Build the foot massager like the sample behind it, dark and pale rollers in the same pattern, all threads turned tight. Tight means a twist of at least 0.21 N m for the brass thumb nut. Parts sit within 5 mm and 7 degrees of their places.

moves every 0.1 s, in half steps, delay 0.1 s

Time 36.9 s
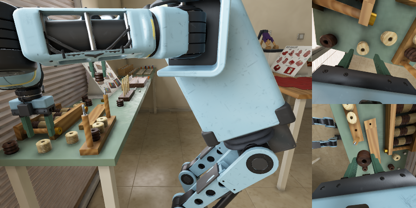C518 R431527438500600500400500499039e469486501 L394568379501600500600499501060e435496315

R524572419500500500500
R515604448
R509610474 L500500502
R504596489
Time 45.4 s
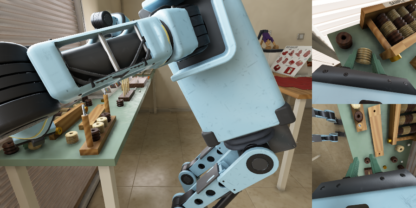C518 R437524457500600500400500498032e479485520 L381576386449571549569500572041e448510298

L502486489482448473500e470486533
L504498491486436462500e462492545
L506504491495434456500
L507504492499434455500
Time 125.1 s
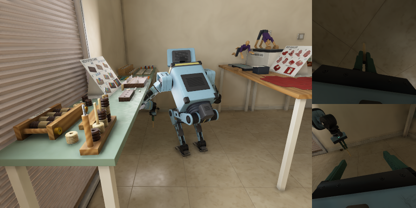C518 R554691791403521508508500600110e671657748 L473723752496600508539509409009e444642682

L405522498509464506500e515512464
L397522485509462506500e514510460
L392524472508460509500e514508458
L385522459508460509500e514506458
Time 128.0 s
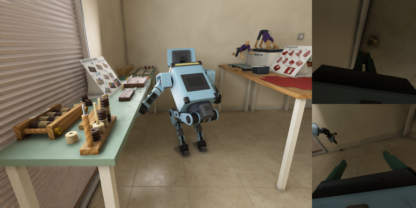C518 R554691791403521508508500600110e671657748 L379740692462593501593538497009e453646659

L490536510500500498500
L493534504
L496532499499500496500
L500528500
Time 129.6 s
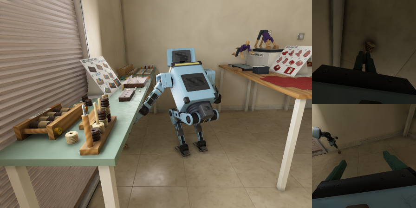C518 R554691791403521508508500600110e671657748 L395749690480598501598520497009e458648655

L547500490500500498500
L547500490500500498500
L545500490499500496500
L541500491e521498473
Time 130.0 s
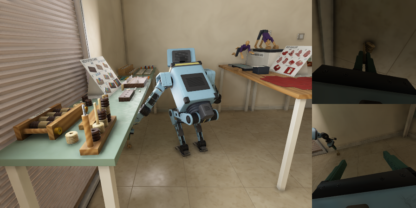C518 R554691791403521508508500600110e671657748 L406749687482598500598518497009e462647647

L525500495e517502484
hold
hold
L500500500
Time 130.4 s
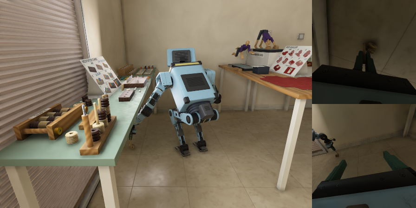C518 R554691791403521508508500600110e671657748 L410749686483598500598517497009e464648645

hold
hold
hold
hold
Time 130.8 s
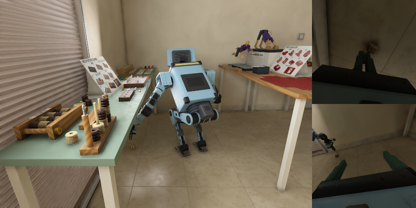C518 R554691791403521508508500600110e670657748 L410749686483599500598517497009e464648645

hold
hold
hold
hold
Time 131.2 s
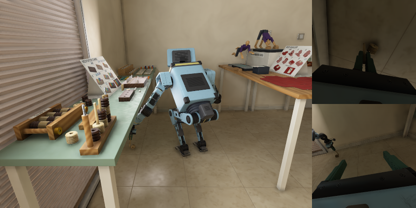C518 R554691791403521508508500600110e670657748 L410749686483599500598517497009e464648645

hold
hold
hold
L512500498
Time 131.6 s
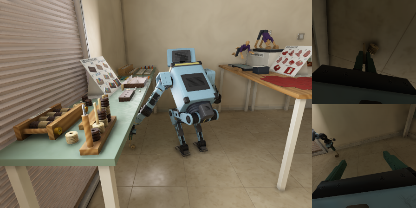C518 R554691791403521508508500600110e670657748 L410749686483599500598517497009e464648645

L523500495502500500500
L530500489503500497500
L534500487505500497500
L538500486507500496500
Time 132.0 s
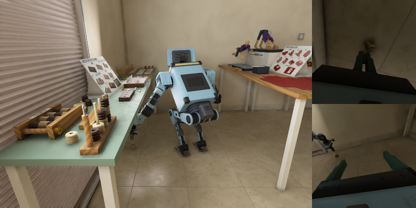C518 R554691791403521508508500600110e671657748 L416749684484599502599516498009e467646640

L541500483509500494500
L541500483509500494500
L543500483509500494500
L549500481511500494500
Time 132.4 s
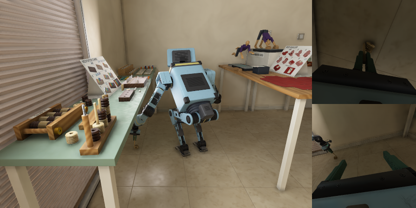C518 R554691791403521508508500600110e671657748 L425749681488599509599512499009e471644633

L553502479513502493500
L558502475513502493500
L562502475513502493500
L564502476513502493500
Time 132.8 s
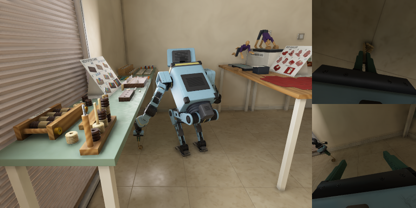C518 R554691791403521508508500600110e671657748 L436749676492598517600508499009e476641628

L564502476513500493500
L565502478509500494500
L565502478505502497500e542490475
L566500482505502497500
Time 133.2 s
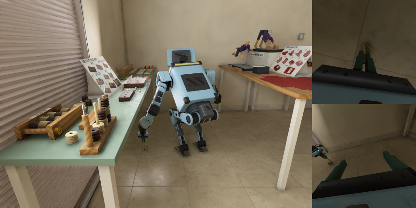C518 R554691791403521508508500600110e670657748 L450750671497597525600504498009e482637621

L566500482505500497500
L566502482503500497500
L566502482503500497500
L566502482503500497500
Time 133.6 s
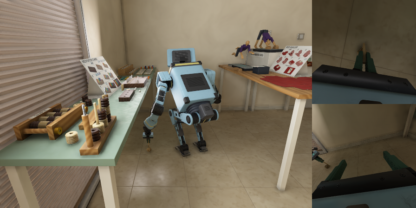C518 R554691791403521508508500600110e671657748 L466750667499596529600502498009e494634615

L564500484503502497500
L560500483503502497500
L548500488
L529500492
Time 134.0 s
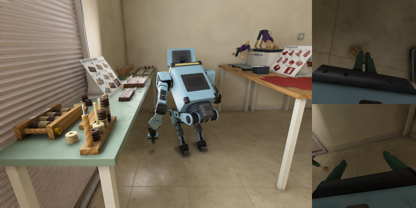C518 R554691791403521508508500600110e671657748 L479750664501595531600500498009e501632613

hold
hold
hold
hold
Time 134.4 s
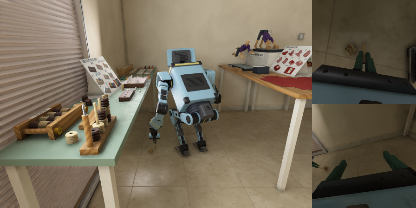C518 R554691791403521508508500600110e671657748 L480750663501595531600500498009e502632613

hold
hold
hold
hold
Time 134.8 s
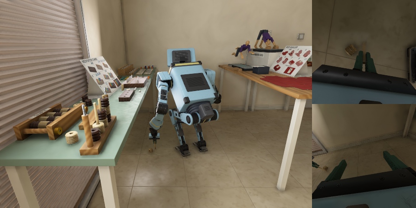C518 R554691791403521508508500600110e671657748 L480750663501595531600500498009e502632613

hold
R518520500498502492460 L500478508
R537544502497506486460 L500454518
R554560503496508480460 L500444527498502500500
R560568502495508477467 L499450535498508500500
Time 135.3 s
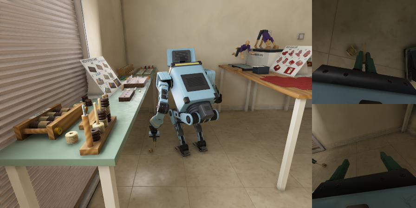C518 R559698791404528510511501599086e673656748 L480743666501595531600500497009e504630611

R564570503495508477500e528476508 L498458539494518501500
R564572501495508477500 L499466545489528504500
R566572502497508474500 L499472551487534507500
R564570503497508474500 L497476554487536507500
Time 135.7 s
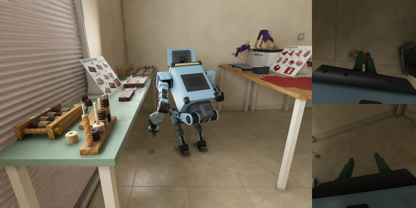C518 R574715792413547515518502598060e680650750 L480734677503597523598502478009e504630611

R566570502495510475500 L496478556487534505500
R566570500495510477500e509480523 L496478556487534505500
R566570502495508477500e504480528 L496478556487534505500
R564568503495508477500e500482531 L495480554487534505500
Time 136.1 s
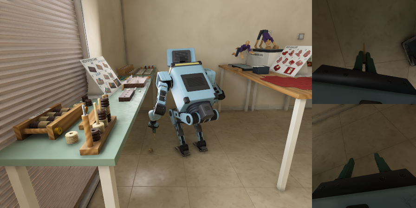C518 R588730793424562518525502597060e682646754 L479729689504599512588503453009e494637617

R554558503495506478500e497484533 L496482548489530504500
R546548503496506482500e492484539 L497484542493524504500
R542542503497506484500e486478552 L496486538493522504500
R539538502497504486500e482478551 L496486540491524504500
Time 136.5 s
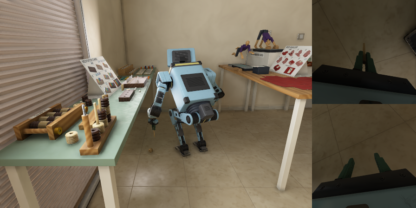C518 R598742793434573520530501595060e680642762 L478725698502600504577501436009e484643625

R533532503499504488500e484486538 L496486540491524504500
R520522500498502492500e490494519 L497490525494516501500
Re495498507 L500496508
hold
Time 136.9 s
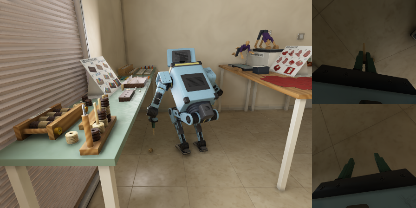C518 R603746793439577520532500595060e678641767 L477723704501600500569499427009e479646630

hold
hold
B493501506
B481503517
B466505529
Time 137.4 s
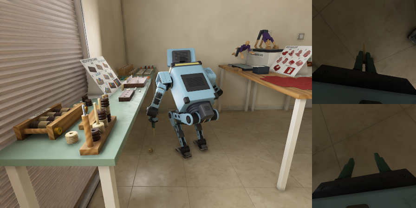C518 R601747792439577519530500595060e676641766 L477723701501600500570499428009e480646625

B454506538
B446507545
B442507550
B441507550
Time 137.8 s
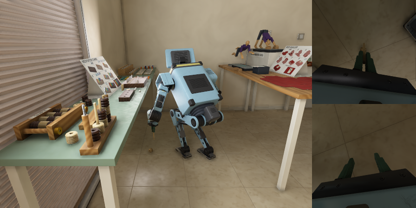C518 R590746773437577512518500598060e666641756 L478723668501600500578499437009e491646590

B445506546
B453506540
B465505531
B479503520
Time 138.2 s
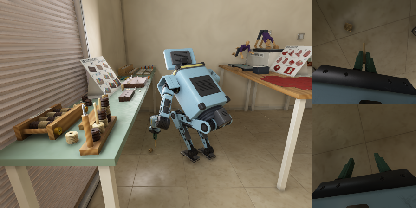C518 R581746751436577503505500600060e659641745 L484723631501600500586500448009e506646559

B492501508
B500501506
B502503514
B501505526
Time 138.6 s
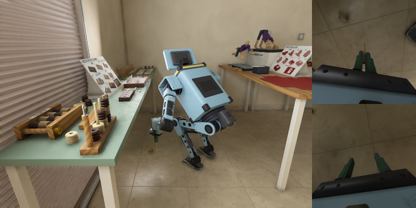C518 R578747747436577501502500600060e655641745 L485723624501600500587499451009e508646554

L500500500 B500507536
B500510544
B501512552
B501513560
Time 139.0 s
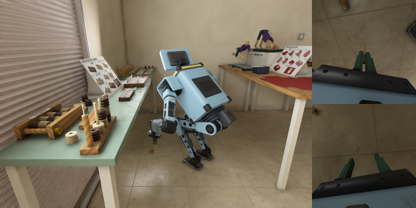C518 R563746743436577495492500600060e642641749 L482723612501600500592499460009e512646545

B500514567
B500515572
B501516576
B501516578
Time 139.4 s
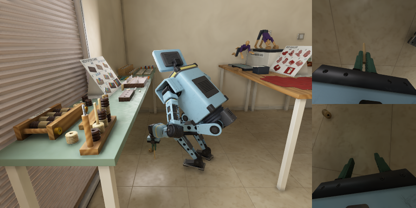C518 R534746731438577482472500596060e610641752 L481723587501600500598499479009e523646527

B501516579
B501517579
B501517578
B500516576
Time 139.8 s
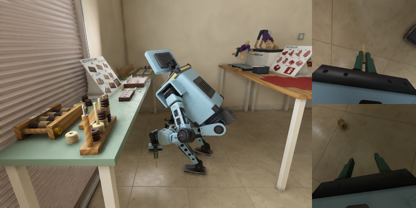C518 R500746706445577466448500585060e563641746 L487723553501600501600499506009e547646505

B500515572
B501514566
L500500500498500500500 B501512560
B501511552
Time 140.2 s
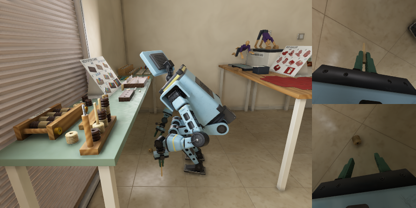C518 R478746681454577455431500572060e533641733 L498723528500600501596499527009e566646494

B501509544
B501507535
B500505526
B500504515
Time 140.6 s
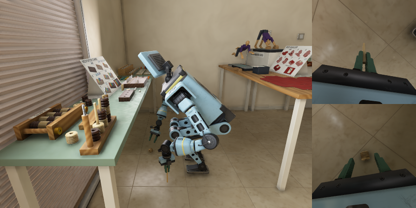C518 R468747664460577450422500563060e518641724 L507723515500600500592500539009e577646490

hold
hold
hold
hold
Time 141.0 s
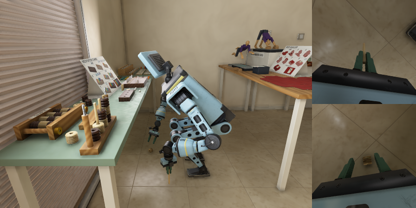C518 R467747661461577449421500562060e516641723 L508723513500600500592500540009e578646490

R500502498
R497516497e528526488
R497530495e556550476
R499538496
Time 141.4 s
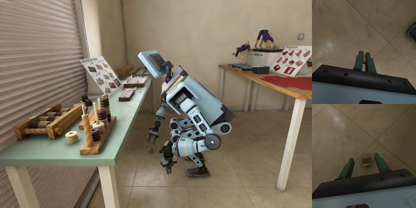C518 R466749661461577449421500562060e519643722 L508723513500600500592500540009e578646490

R495544497
R491556494
R492558493
R497546497
